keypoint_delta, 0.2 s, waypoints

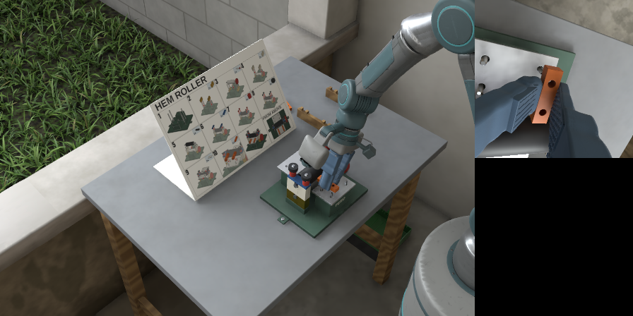R 194 1061 939, -25 94 -24, -67 -35 -65, 14. Base. Camera 1189, -2 72 70, 100 3 0

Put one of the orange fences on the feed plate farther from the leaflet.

R499512501490496491509506510 B500500500
